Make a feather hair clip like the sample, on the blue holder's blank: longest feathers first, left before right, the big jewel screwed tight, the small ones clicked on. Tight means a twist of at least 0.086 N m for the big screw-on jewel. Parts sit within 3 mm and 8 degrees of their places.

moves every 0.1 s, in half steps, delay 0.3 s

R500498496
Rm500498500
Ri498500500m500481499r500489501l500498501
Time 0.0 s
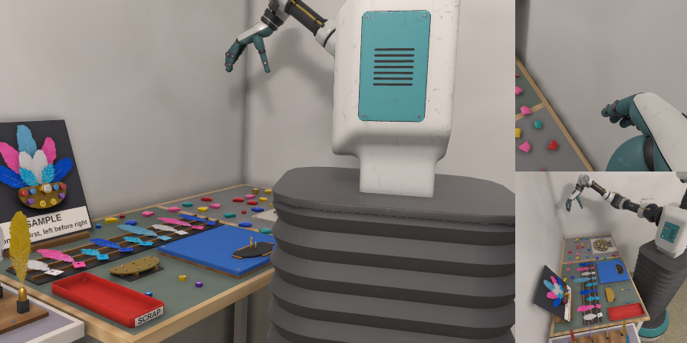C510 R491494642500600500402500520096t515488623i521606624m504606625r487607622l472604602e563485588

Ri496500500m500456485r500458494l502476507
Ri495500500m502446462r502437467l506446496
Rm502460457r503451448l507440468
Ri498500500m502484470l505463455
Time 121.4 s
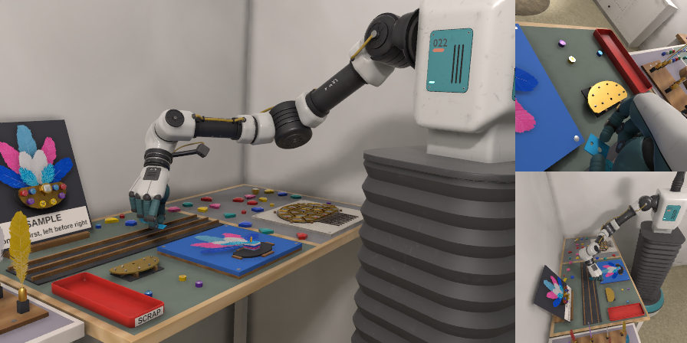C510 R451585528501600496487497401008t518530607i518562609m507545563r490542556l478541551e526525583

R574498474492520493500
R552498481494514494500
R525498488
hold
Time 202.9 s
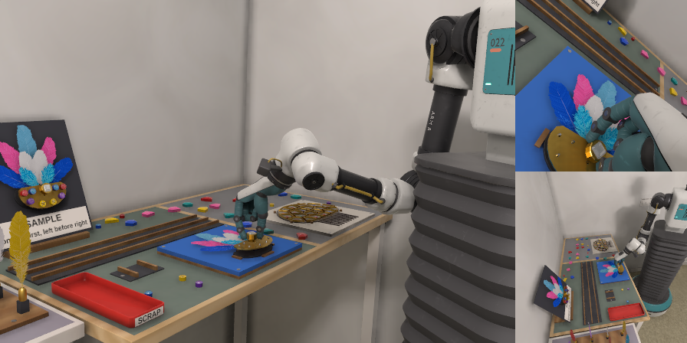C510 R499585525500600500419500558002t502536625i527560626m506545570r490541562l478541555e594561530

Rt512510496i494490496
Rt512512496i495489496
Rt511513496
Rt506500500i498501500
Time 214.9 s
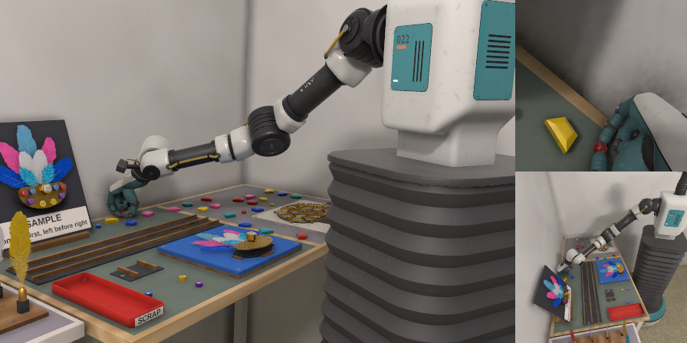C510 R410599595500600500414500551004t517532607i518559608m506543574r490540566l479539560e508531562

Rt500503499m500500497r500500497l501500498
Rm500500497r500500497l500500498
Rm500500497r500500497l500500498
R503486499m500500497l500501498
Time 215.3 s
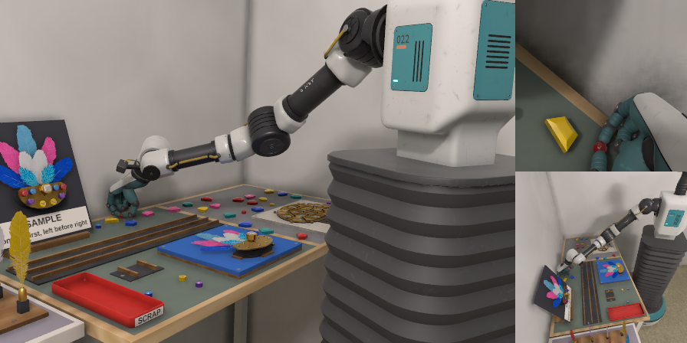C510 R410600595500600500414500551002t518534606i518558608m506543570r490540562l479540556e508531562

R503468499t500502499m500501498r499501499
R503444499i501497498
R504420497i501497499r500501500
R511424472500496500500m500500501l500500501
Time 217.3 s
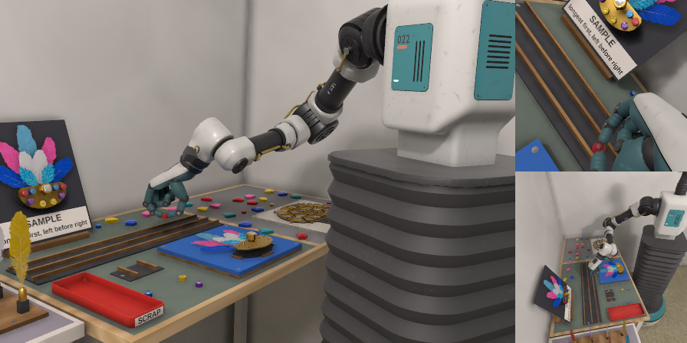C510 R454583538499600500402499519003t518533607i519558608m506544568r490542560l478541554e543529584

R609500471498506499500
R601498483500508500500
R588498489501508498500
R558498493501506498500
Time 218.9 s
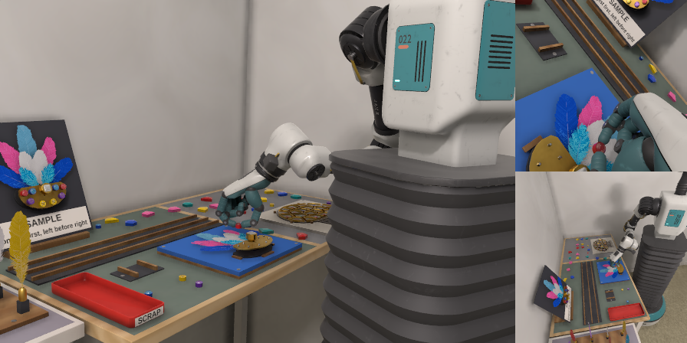C510 R492583528500600500403500524003t518533607i519558608m506544568r490542560l478541554e584543564

B526528464
B533536455
B535539452
B534537454
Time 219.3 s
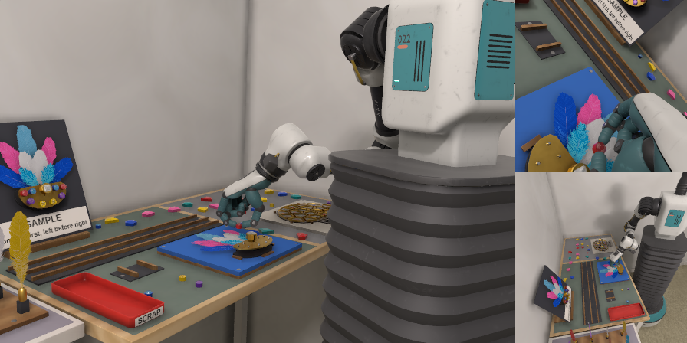C510 R492584528500600500404500527003t518533607i519558608m506544568r490542560l478541554e587544554

B528530462
B517518476
hold
hold
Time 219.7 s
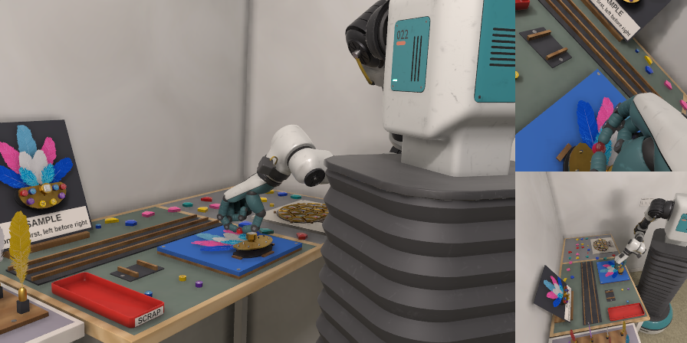C510 R493583515500600500409500541003t518533607i519558608m506544568r490542560l478541554e590543534

hold
hold
hold
hold
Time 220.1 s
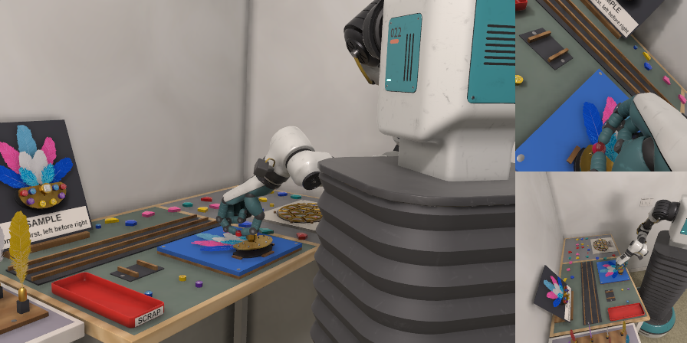C510 R493584516500600500410500543003t518533607i519558608m506544568r490542560l478541554e591542533

hold
hold
hold
R497508501
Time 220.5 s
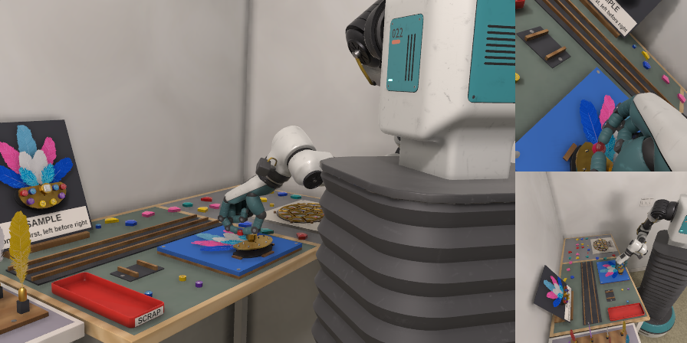C510 R493583515500600500410500543003t518533607i519558608m506544568r490542560l478541554e591543531

R494518499
R495522497
R497520496
R499518497
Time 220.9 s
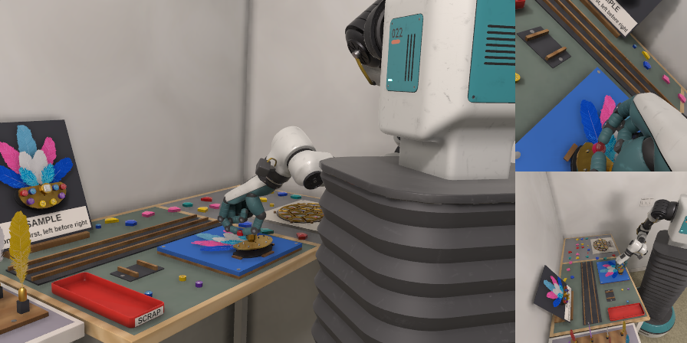C510 R493585516500600500410500543003t518533607i519558608m506544568r490542560l478541554e591543532

R498514499
hold
hold
Ri500499499r500500501l501499501
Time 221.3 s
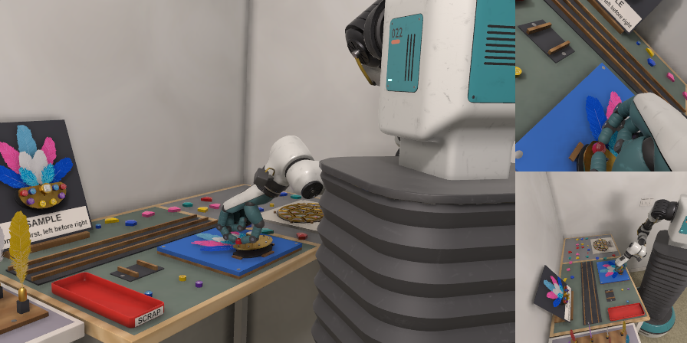C510 R493589516500600500410500543003t518533607i519558608m506544568r490542560l478541554e591544530

hold
hold
Ri500499500
R499496497t500499500r500500499l500501499
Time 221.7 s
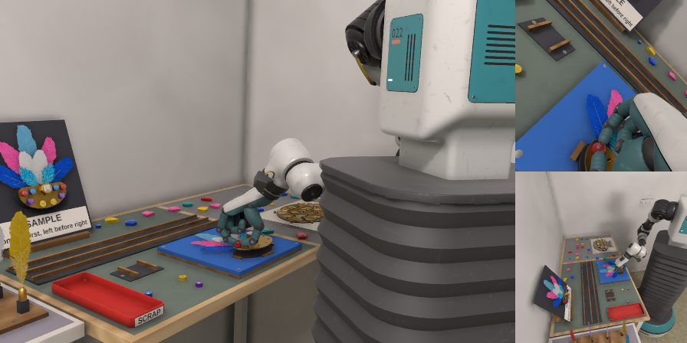C510 R493590516500600500410500543003t518533607i519558608m506544568r490542560l479540555e591543530

R499498497t500498500i500502500
R497498496t500496501i500504500
R497488496t500497500
R499476497t500499500i500503500m500500501r500500501l500499501
R499480497i499502500m500499504r500500502
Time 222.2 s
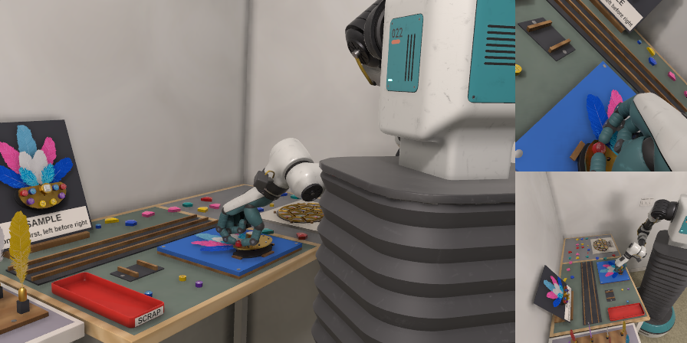C510 R493590516500600500410500543006t518531607i519560608m506544568r490541560l479541554e591544530

Ri499501500m500499505l500500503
Rm500500504r500500502
R500498496m500500503r500500502l500500502
Rl500500502
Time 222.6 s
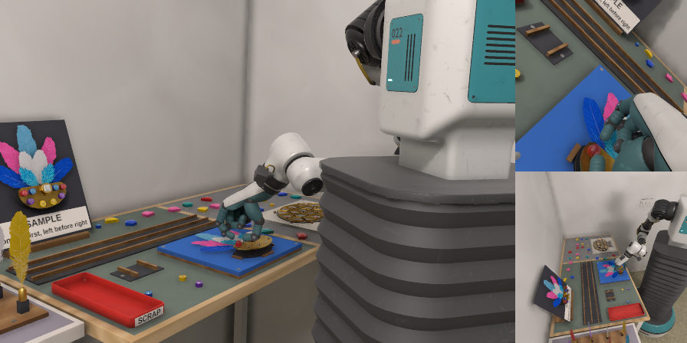C510 R492587516500600500410500543009t518530607i518564608m506543571r490541561l478540556e591543531

Rr500500502
R498498499t500505500i501495500r500499503l501499502
hold
Ri501495500
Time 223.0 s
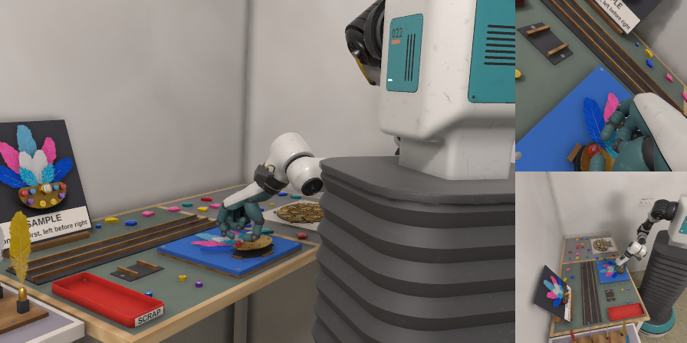C510 R493587516500600500410500543009t518530607i518564608m506543574r490541564l478540558e591543531

Ri500495500
Rt500501500i500495500
Rt500502500i501495500
Rt500503499i501495499
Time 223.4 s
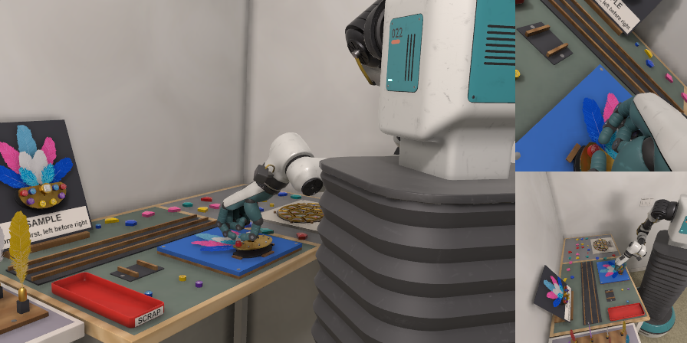C510 R493587516500600500410500543000t518535607i519557608m506543574r490540566l479539560e591543531

Rt499503499
R496498498t500503500
Rt500504500
Rt500504500
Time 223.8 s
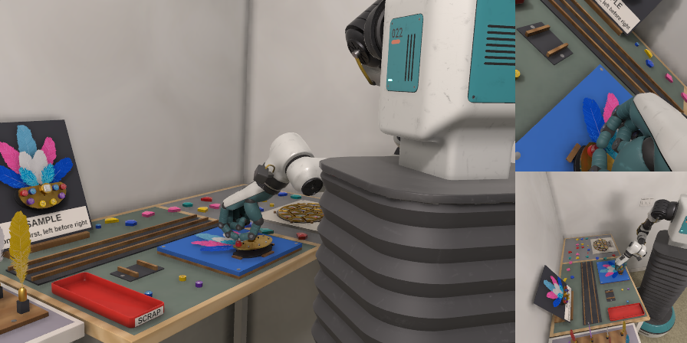C510 R493587516500600500410500543000t518538606i520551608m507543574r490540566l479539560e591543531

Rt500500499
R499500497t500502498i500497498m500500498r500500498l500500498
R499502497m500500497r500500497l500500497
R499506497m500500497
R499508497m500500497r500500497l500500498
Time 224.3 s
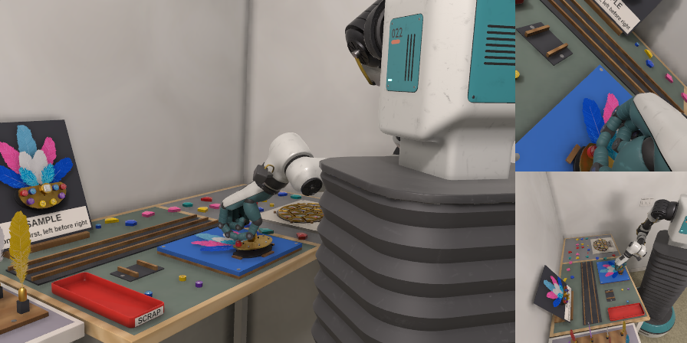C510 R492587516500600500410500543000t517539606i519552608m506543574r490540566l479539560e590543532

R499510497m500500497l500501498
R499514497r499501498
R501520498t501504499i501496499
R503524499t501506498i501494498m500501498r500501498l500501498
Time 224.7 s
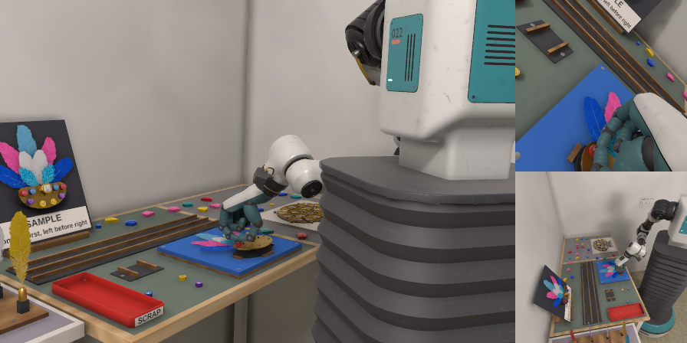C510 R492588516500600500410500543000t517540606i519551607m507544570r491540562l479539556e591543531

R503526499m500500497r500501497
Rm500500497l501501498
Rm500500497r500501497l500501498
hold
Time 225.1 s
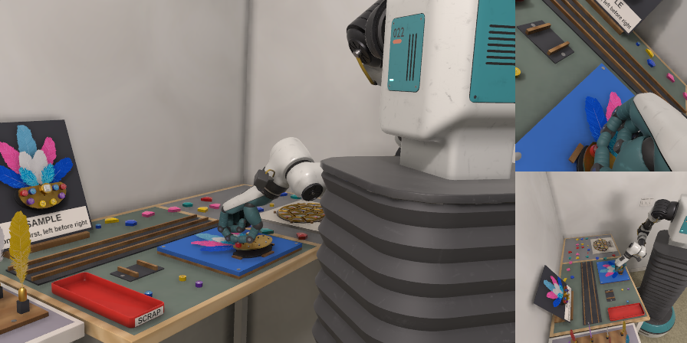C510 R492589516499600500410499543000t517540604i520550606m507544567r490541560l478541554e591543531

hold
R496488503t501505499i500496499
R486458508t501499501i499503501m500499503r500499504l501498502
R458454522500502500500t501492501i499511501m500499507l501496504
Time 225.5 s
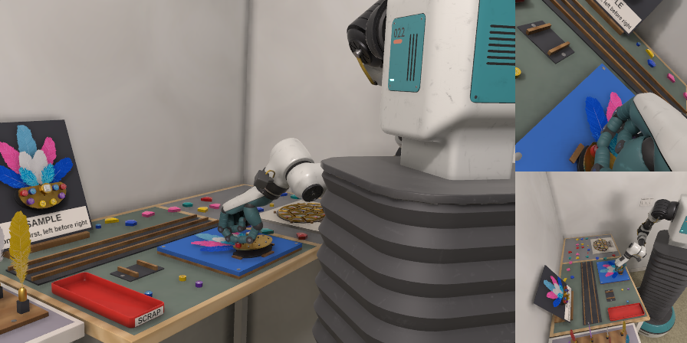C510 R492589516499600500410499543000t517540604i520550605m507544564r490542557l478542552e591543531

R437468536t500490502i498513501m500500505r500498507l500499504
R419482547503504499500t500492502m500500503r500499505l500500503
R408488550t500496500m499500505r500499505l500500502
R404490550500502500500r500500502l500500502
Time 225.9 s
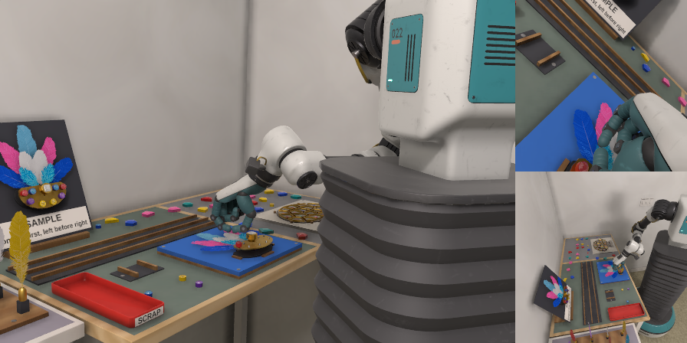C510 R485583521500600499410500544003t517533606i518560607m507543570r490541561l478539556e578536549

R403490552500502500500m500500502r500500501
R405490553m500501501l501500502
R404490554502504501500
R404490554
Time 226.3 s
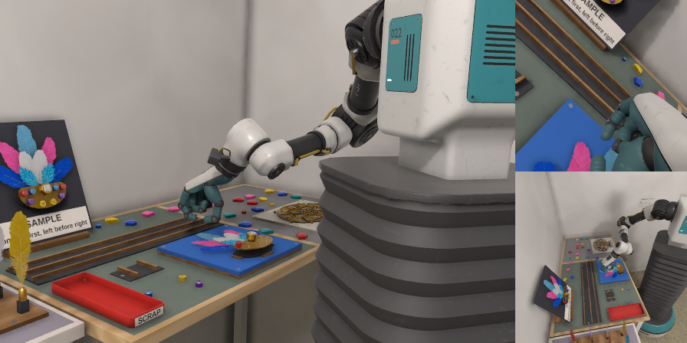C510 R466581532501600500411501545009t517530606i518564608m506543574r490540566l478540558e555521565

R405492553
R405492553501502503500
R404492554501504503500
R407492554
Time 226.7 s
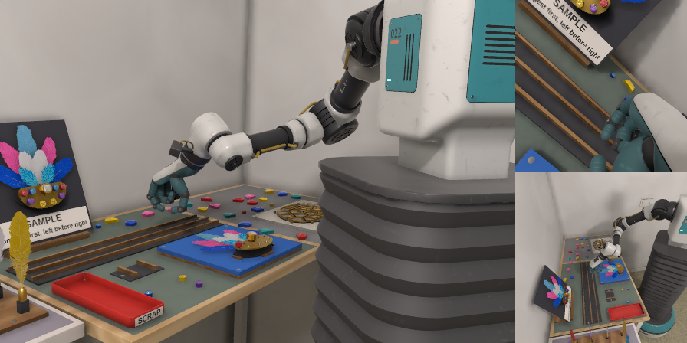C510 R446580544501600500412501547009t517530606i518564608m506544574r490540566l479539559e543525562

R407494554502502501500
R405494553502502501500
R408494552502502501500
R415492547502502501500
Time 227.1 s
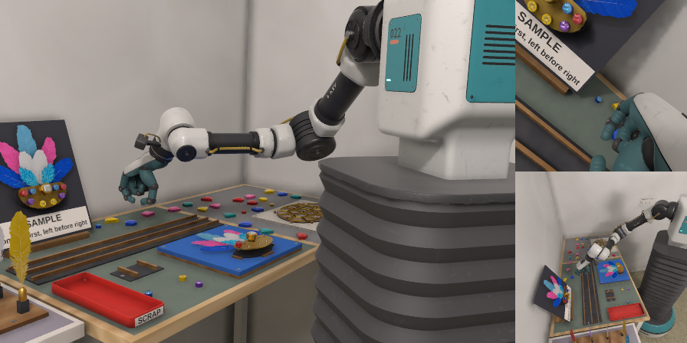C510 R426578556500600500413500549009t517530606i518564608m506544574r490540566l479539559e528534550

R426494539
R442494530502502501500
R456494522
R474496513
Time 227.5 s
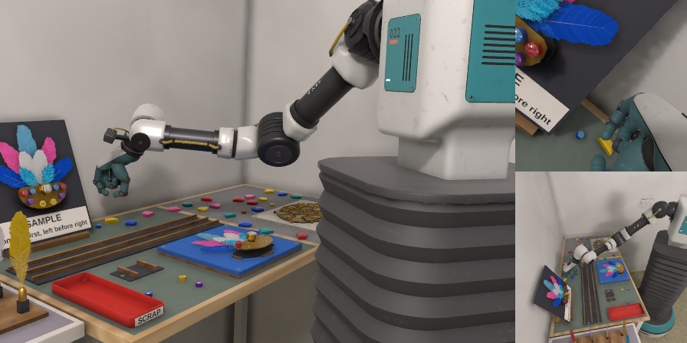C510 R408577567500600499414501551009t517530606i518564608m506544574r490540566l479539559e508532537

hold
R501498498
hold
hold
